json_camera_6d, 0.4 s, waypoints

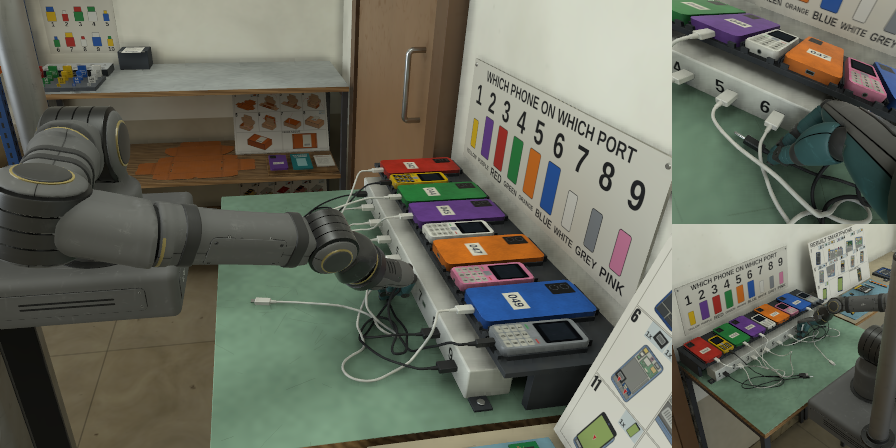R 78 109 847, -8 56 83, 99 -6 14, 0, tips 13 36 106, 14 43 105, 5 37 56. Base. Camera 502, 1 -89 -46
{"arm": {"position": [0.078, 0.109, 0.847], "rotation": [-0.123, -0.829, 0.545, 0.989, -0.057, 0.136], "gripper": 0.000, "thumb": [0.013, 0.036, 0.106], "index": [0.014, 0.043, 0.105], "middle": [0.005, 0.037, 0.056]}, "base": [0.000, 0.000, 0.000]}

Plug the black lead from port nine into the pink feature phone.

{"arm": {"position": [0.076, 0.121, 0.827], "rotation": [-0.121, -0.764, 0.633, 0.991, -0.052, 0.126], "gripper": 0.000, "thumb": [0.014, 0.050, 0.101], "index": [0.016, 0.030, 0.100], "middle": [0.005, 0.037, 0.054]}, "base": [0.000, 0.000, 0.000]}
